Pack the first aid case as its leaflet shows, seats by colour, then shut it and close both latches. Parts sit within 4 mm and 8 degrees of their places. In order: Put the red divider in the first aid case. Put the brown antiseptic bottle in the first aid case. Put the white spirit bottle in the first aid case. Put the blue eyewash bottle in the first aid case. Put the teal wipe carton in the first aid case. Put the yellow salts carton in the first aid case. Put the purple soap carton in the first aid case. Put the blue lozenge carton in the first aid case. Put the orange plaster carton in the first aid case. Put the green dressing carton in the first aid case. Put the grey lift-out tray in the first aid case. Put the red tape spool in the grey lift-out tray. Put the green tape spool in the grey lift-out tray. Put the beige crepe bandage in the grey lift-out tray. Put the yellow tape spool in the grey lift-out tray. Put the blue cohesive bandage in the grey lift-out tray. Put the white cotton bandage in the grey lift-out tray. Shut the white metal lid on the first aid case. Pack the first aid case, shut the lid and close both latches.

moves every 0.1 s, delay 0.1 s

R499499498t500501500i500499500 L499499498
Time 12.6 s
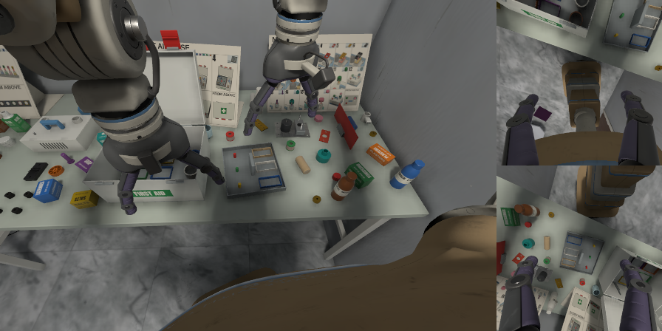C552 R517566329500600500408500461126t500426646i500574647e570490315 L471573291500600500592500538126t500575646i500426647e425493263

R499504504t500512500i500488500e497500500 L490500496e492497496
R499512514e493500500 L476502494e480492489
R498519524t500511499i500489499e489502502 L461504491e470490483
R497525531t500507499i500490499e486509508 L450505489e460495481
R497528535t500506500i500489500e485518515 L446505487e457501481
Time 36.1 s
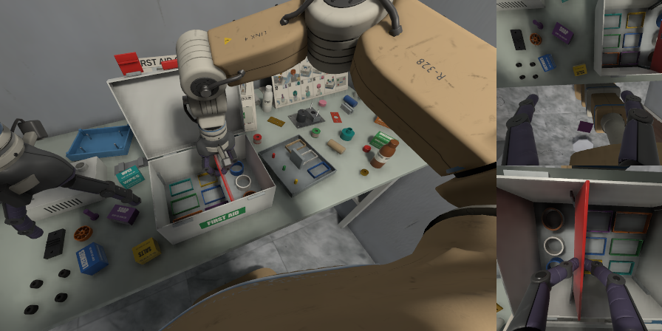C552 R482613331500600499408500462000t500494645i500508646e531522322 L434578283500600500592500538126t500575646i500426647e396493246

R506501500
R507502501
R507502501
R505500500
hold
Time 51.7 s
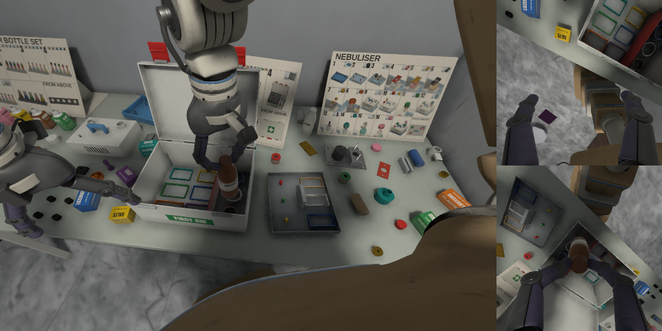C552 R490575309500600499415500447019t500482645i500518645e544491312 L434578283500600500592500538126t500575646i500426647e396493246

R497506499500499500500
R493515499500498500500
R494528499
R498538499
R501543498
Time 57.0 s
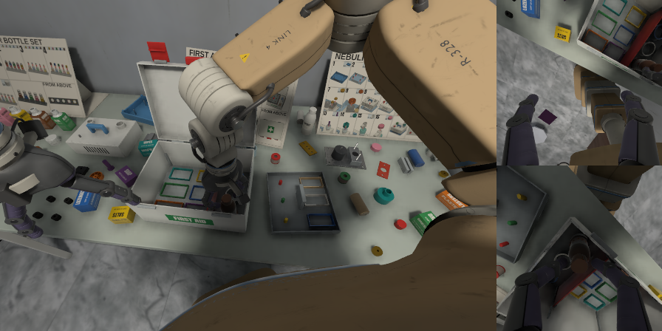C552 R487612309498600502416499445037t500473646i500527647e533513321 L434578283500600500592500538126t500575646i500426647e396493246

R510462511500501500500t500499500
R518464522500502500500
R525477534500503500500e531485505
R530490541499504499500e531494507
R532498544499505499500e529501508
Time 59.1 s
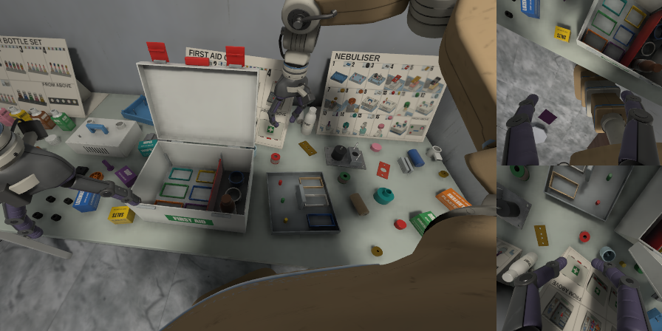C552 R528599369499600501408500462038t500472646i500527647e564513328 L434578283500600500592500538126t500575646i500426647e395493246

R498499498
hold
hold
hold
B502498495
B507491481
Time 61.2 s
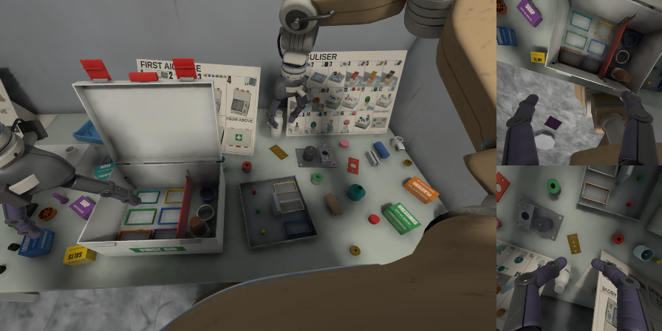C552 R528599369500600500408500462038t500472646i500527647e563513328 L434578283500600500592500538126t500575646i500426647e395493246

R502500513504500501500t500495500i500505500
R503501527507500503500
R504503540510500504500e496517505
R506504549513500505500t500499500e496524507
R506504549513500505500e494525506
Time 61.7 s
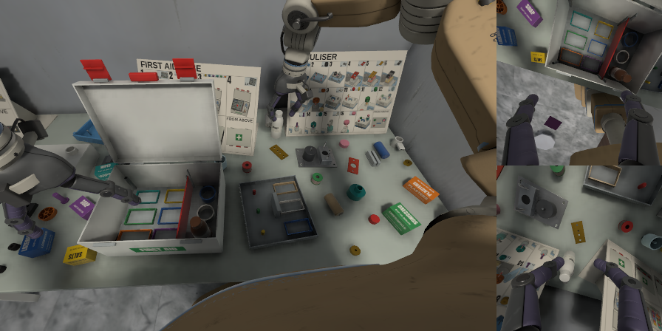C552 R529601383495599511408500462047t500468646i500531647e562519330 L434578283500600500592500538126t500575646i500426647e395493246

R506502541511500504500e491523505
R503500524508500503500e494515503
R501499508e497506501
hold
hold
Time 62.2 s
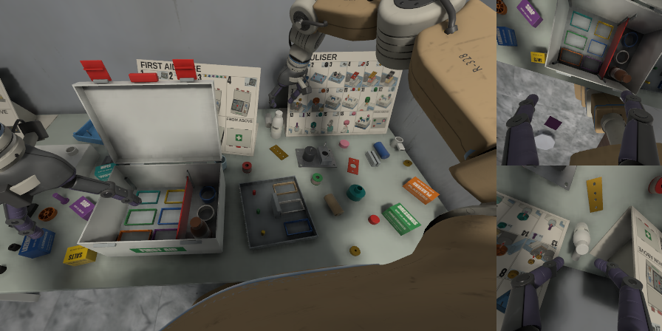C552 R531602398490597523408500462047t500468646i500532647e560525331 L434578283500600500592500538126t500575646i500426647e395493246

hold
hold
R501499497
hold
R501498497
hold
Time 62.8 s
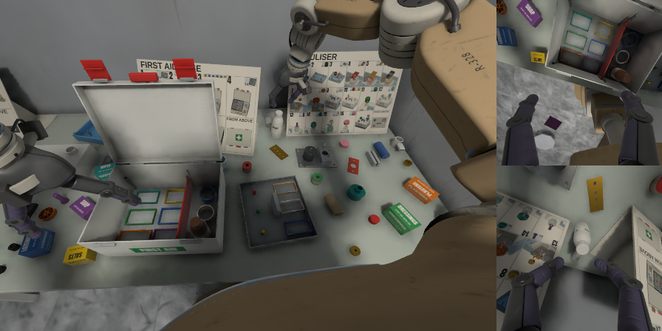C552 R531602398490597524408500462047t500468646i500532647e561524331 L434578283500600500592500538126t500575646i500426647e395493246

hold
hold
R498507497
R497516497
R497521497
R498519497
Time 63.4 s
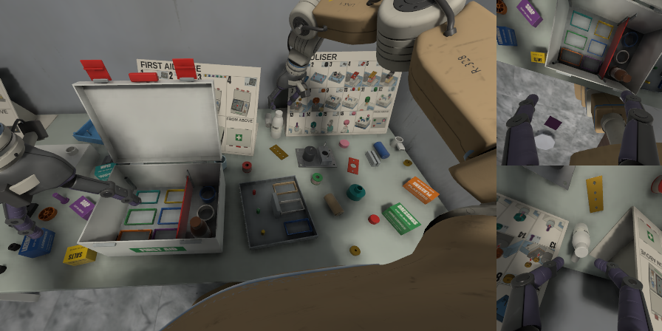C552 R530607398490597524408500462047t500468646i500532647e560528332 L434578283500600500592500538126t500575646i500426647e395493246

R499516497
R500512498
R500507498
hold
hold
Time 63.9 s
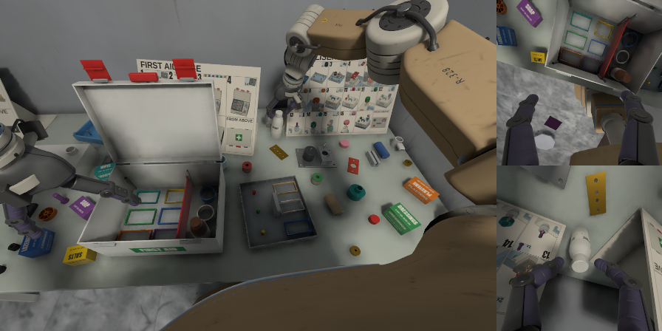C552 R529614398490597524408500462047t500468646i500532647e560532332 L434578283500600500592500538126t500575646i500426647e395493246

hold
Rt500512500i500488500
hold
Rt500512500i500487500
Rt500503499i500495499
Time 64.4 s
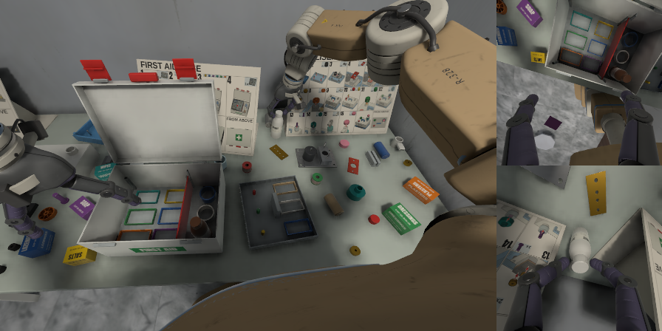C552 R529614398490597524408500462025t500479646i500521647e560532332 L434578283500600500592500538126t500575646i500426647e395493246

Rt500511496i500484494
Rt500520491i500472486
Rt500526488i500465481
hold
hold
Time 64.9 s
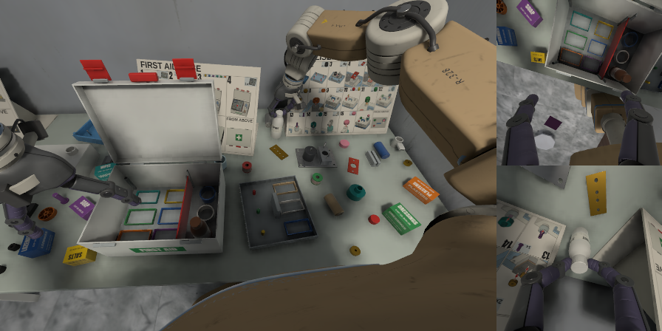C552 R529614398490597524408500462019t500483645i500518646e560532332 L434578283500600500592500538126t500575646i500426647e395493246

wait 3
R500497497
hold
hold
R501498497
hold
R501495498
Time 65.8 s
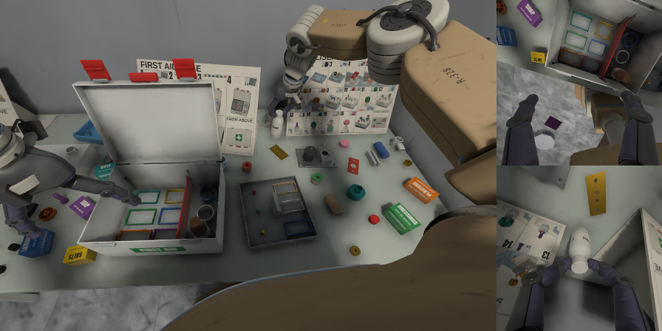C552 R530614398490597524408500462019t500483645i500518646e560531332 L434578283500600500592500538126t500575646i500426647e395493246

R500483498
R500468497
R500453497
R500445497
R500442497
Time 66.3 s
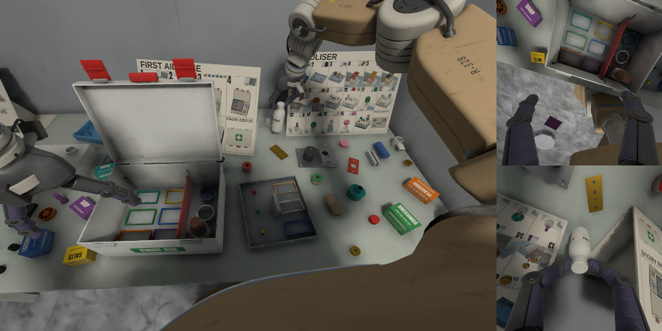C552 R530600398490596524408500462019t500483645i500518646e560522331 L434578283500600500592500538126t500575646i500426647e395493246

R499442494
R492447485
R484456474
R477473462e511474490
R473488454e515478491
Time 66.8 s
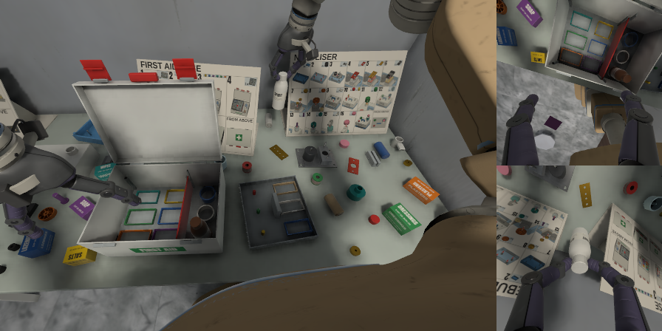C552 R525574391490596525408500462019t500483645i500518646e560507325 L434578283500600500592500538126t500575646i500426647e395493246

R470496450e509483491
R468499451499499500500e501487492
R472499458498495499500e494488492
R477499465498490498500e491490493
R483500472497485498500e491494496
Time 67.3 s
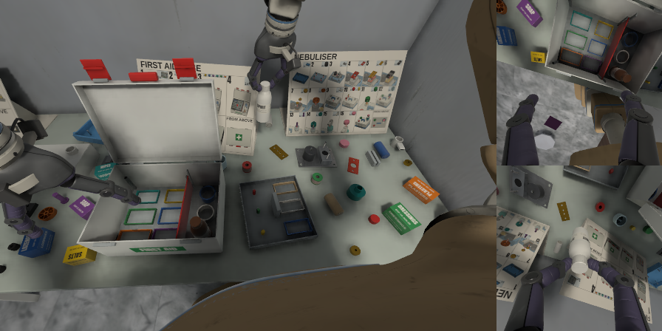C552 R510572369490597524409501458019t500483645i500518646e561498321 L434578283500600500592500538126t500575646i500426647e395493246

R486499478497482498500
R488499480497481497500
R488499481498482497500
R488498480498482498500
R488498481498482498500
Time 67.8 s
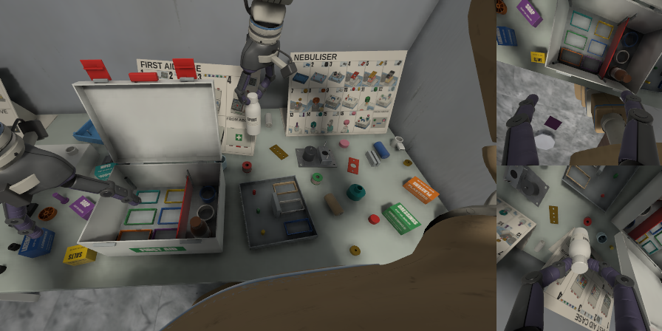C552 R502572357489598516428503431019t500483645i500518646e558496319 L434578283500600500592500538126t500575646i500426647e395493246

R488498481498482498500
R488498481498482499500
R489499481498482499500
R489499480498481499500
R488499480498481499500
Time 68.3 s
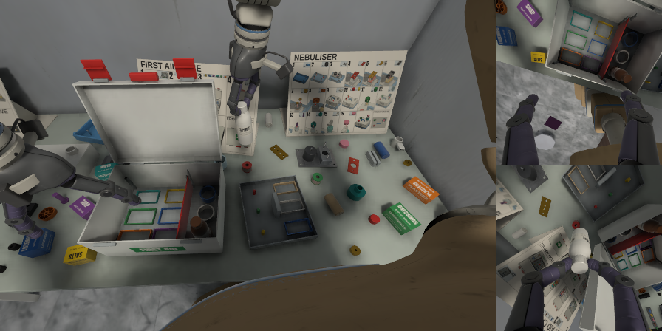C552 R496572348487599509455502411019t500483645i500518646e555495318 L434578283500600500592500538126t500575646i500426647e395493246

R488498481498482499500
R488498481498482500500
R488498481498482501500
R489499481498482501500
R489499481499482500500
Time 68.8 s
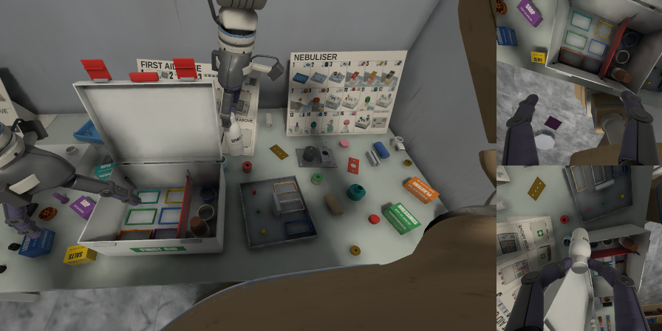C552 R489572338486599501487499401019t500483645i500518646e551494317 L434578283500600500592500538126t500575646i500426647e396493246

R489499481499481501500
R488498481499482501500
R488498482498482502500
R488498482498482502500
R489499482499481502500
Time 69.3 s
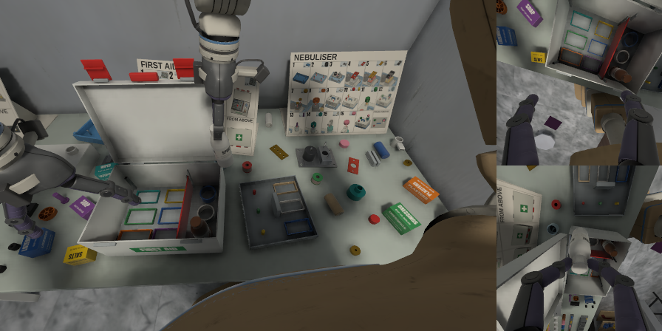C552 R483572328485599494521497402019t500483645i500518646e546494315 L434578283500600500592500538126t500575646i500426647e396493246

R489499481499482502500
R488499481499482503500
R488499482499482503500
R489499482499482503500
R488500482499482503500
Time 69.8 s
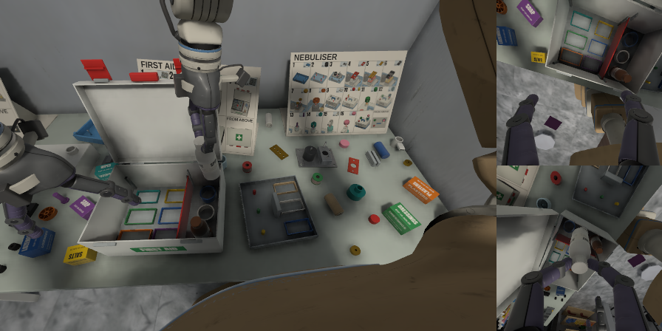C552 R476572319484598487553497415019t500483645i500518646e542494313 L434578283500600500592500538126t500575646i500426647e396493246

R489502482499482504500
R490505483499482504500
R493510488499484504500
R497514494499487503500
R500509497499493502500
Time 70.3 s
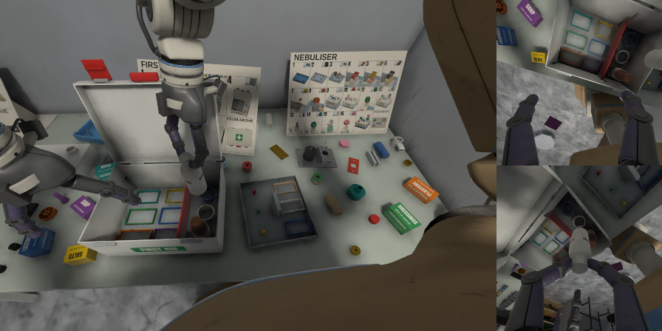C552 R470576311483597480576500436019t500483645i500518646e538496313 L434578283500600500592500538126t500575646i500426647e396493247

hold
R501498499500500501500
hold
R501501499
R501512499
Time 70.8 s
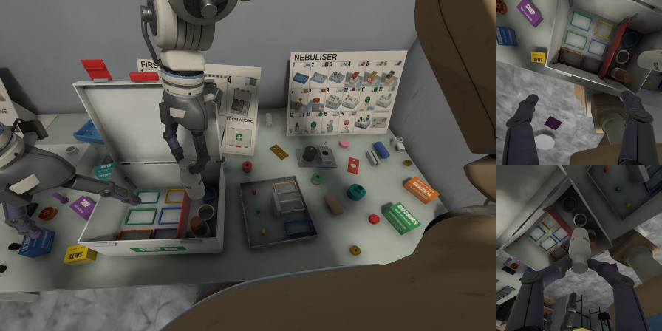C552 R470578311483596479579501439019t500483645i500518646e538497314 L434578283500600500592500538126t500575646i500426647e396493246

R501525499
R501537499e491519508
R501543499
R501541499501500500500
R501533499
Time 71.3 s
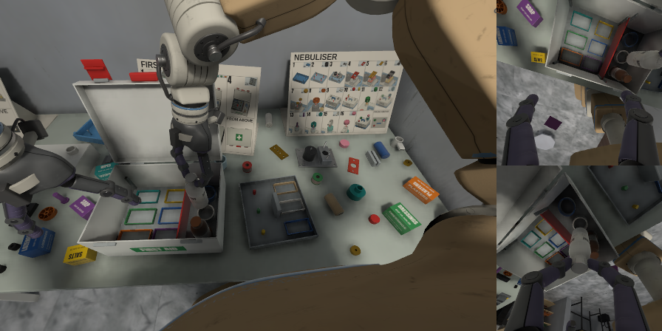C552 R470596311483596479579500439019t500483645i500518646e534507318 L434578283500600500592500538126t500575646i500426647e396493246

R501526498
R501519499
R501509499
R501502499
hold
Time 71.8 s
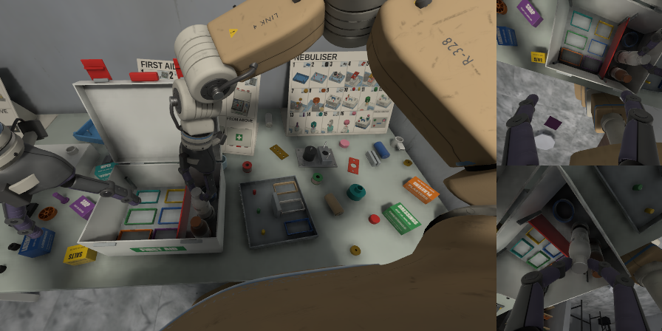C552 R470607311483596480579501439019t500483645i500518646e532513320 L434578283500600500592500538126t500575646i500426647e396493246

hold
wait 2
R502498500
R502499501
hold
hold
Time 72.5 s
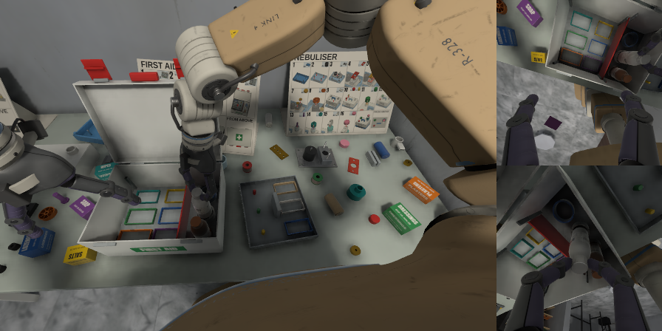C552 R470607311483596480579501439019t500483645i500518646e533513320 L434578283500600500592500538126t500575646i500426647e396493246

hold
R501500499499500501500
R502502499498500502500
R502503499
R502503499
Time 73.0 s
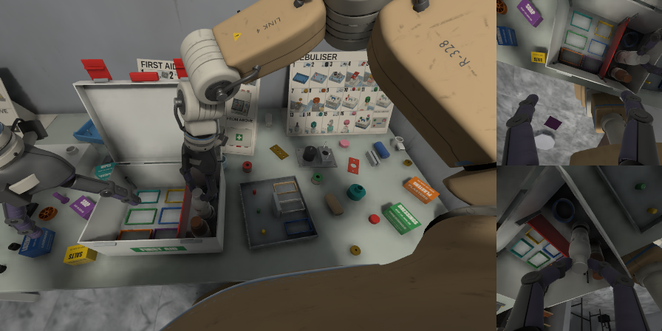C552 R470608311482596478579501439019t500483645i500518646e534514321 L434578283500600500592500538126t500575646i500426647e396493246

R501503499
R501505499
hold
hold
R501499498i500466484
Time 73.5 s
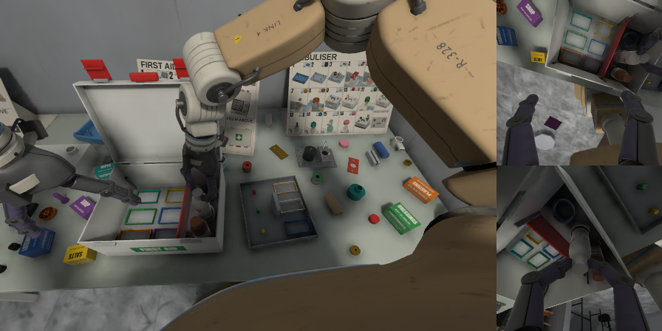C552 R470609311481596478579501439018t500483645i500518645e533515322 L434578283500600500592500538126t500575646i500426647e395493247

R501494499
R501494499
R501495499i500465482
hold
hold
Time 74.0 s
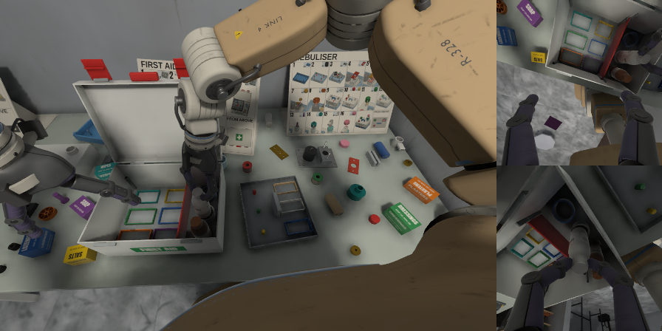C552 R470607311482596478579501439019t500483645i500519646e534514321 L434578283500600500592500538126t500575646i500426647e396493246

R501499498499500499500
R500500497497500498500
hold
hold
hold
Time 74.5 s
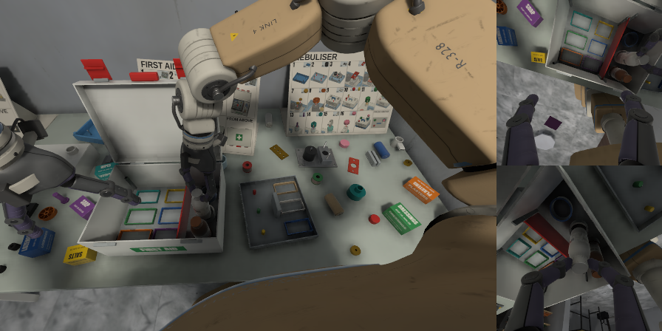C552 R470607310484595475579498439019t500483645i500519646e533515321 L434578283500600500592500538126t500575646i500426647e396493246

R502499499500500499500
R502500499
R501502499
R501503499
R501503500
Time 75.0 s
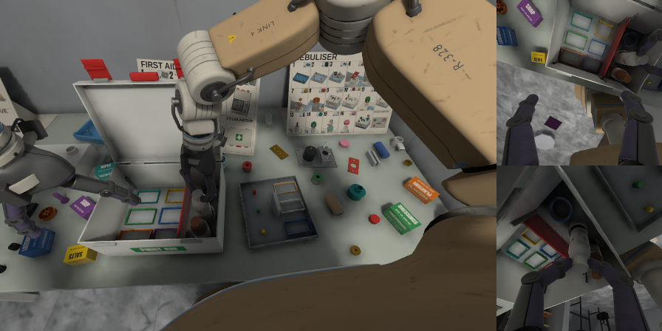C552 R470608310484596475579497439018t500483645i500519646e532515321 L434578283500600500592500538126t500575646i500426647e396493246

R501505499
R501505499
hold
R501505498
hold
R501504498
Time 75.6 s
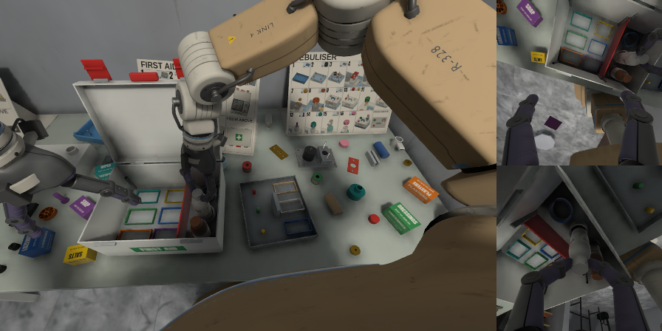C552 R469609311484596475579497439018t500484644i500519646e532516321 L434578283500600500592500538126t500575646i500426647e395493247

R501499499
R501494499
R500494499
hold
hold
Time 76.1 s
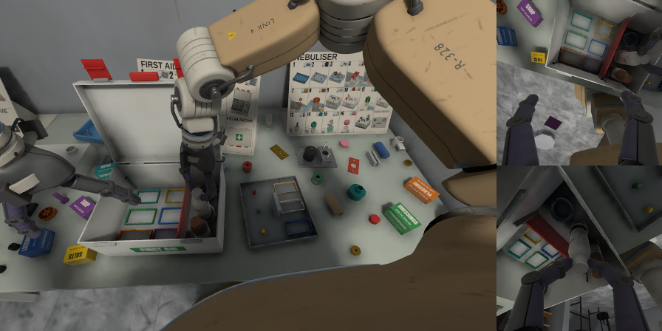C552 R470607311485596475579497439018t500483645i500519646e532515320 L434578283500600500592500538126t500575646i500426647e396493246

R502498499
hold
R501499499
R500501499
R500502499
R501503499
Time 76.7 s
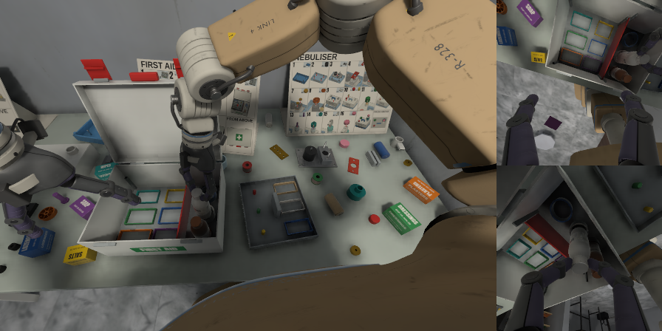C552 R469608311485596475579497439018t500483645i500519646e532515320 L434578283500600500592500538126t500575646i500426647e396493246

R502503499
R502504499
R501505499
hold
R501504498
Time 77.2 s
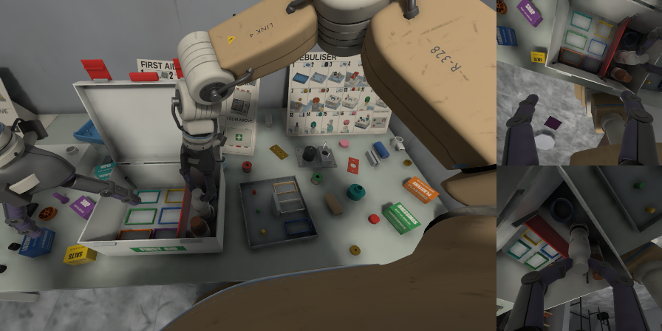C552 R469609311484596475579497439018t500484644i500519646e531516321 L434578283500600500592500538126t500575646i500426647e395493247

hold
R501503498
R501499499
R501494499
R501494499t500522490i500464481
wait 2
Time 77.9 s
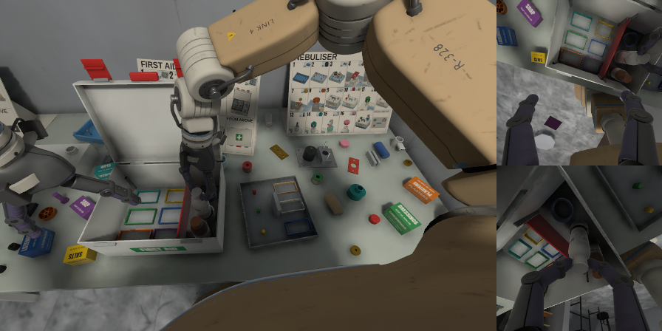C552 R469607311485596475579497439018t500483645i500518646e532515320 L434578283500600500592500538126t500575646i500426647e396493246

R501498499
hold
R502499498
R503501497500501501500
R503502497
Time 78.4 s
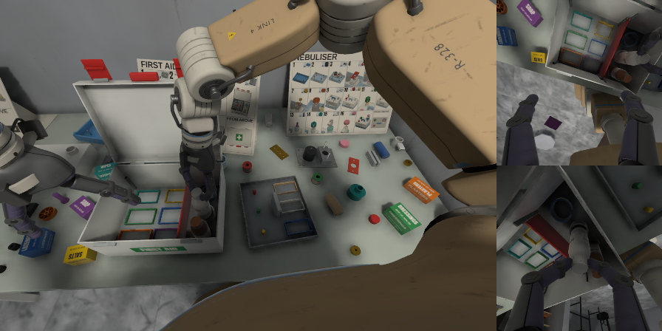C552 R470608311484596475579497439018t500483645i500518646e533515321 L434578283500600500592500538126t500575646i500426647e396493246

R502502499
R502503499
R502505499
hold
hold
R501504498
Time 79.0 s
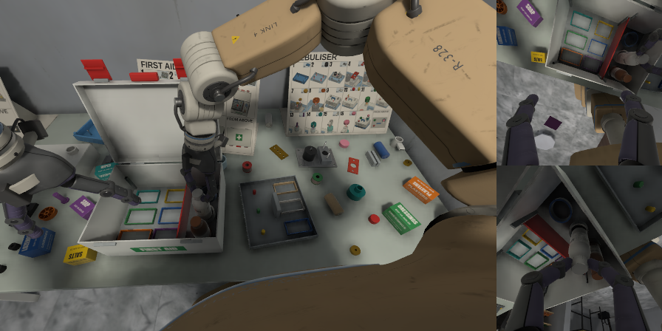C552 R470608311483595475579498438018t500483645i500518646e533516322 L434578283500600500592500538126t500575646i500426647e395493247

hold
R501503498
R501500499
R501496500500500501500
R501496499
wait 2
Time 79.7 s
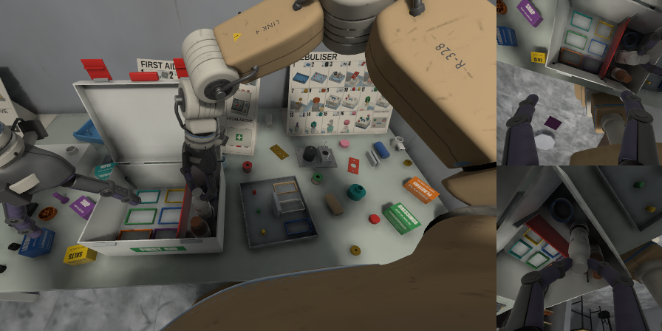C552 R470608311483595475579498438018t500483645i500518646e534515321 L434578283500600500592500538126t500575646i500426647e396493246

hold
R501498500502500499500
R501497500503500498500
hold
R502498499501501499500
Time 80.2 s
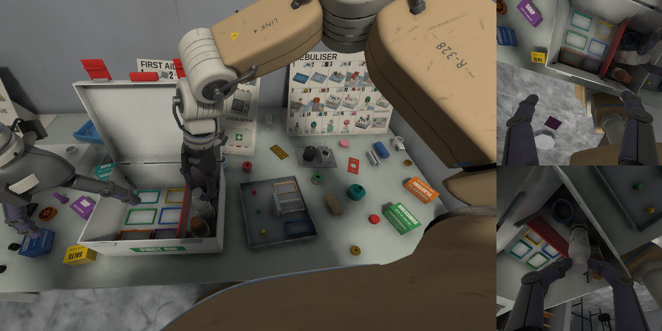C552 R470607311484596478579499438018t500483645i500518646e532514320 L434578283500600500592500538126t500575646i500426647e396493246

hold
hold
R501499499500499501500
R500500499
R501502499501499500500
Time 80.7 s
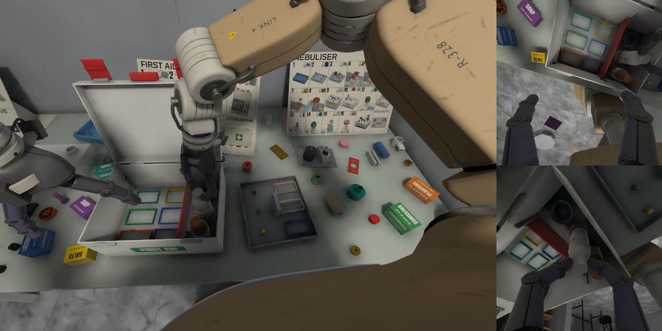C552 R470608311484596478579499438018t500483645i500518646e532514321 L434578283500600500592500538126t500575646i500426647e396493246

R501503499
R501503499
R501503499
R502502499
hold
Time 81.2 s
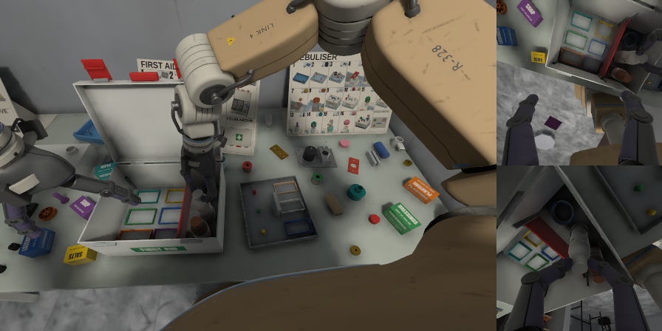C552 R470610311485596479579499439018t500483645i500518646e531516320 L434578283500600500592500538126t500575646i500426647e396493246

hold
hold
R501501499
R501504499
R501506500
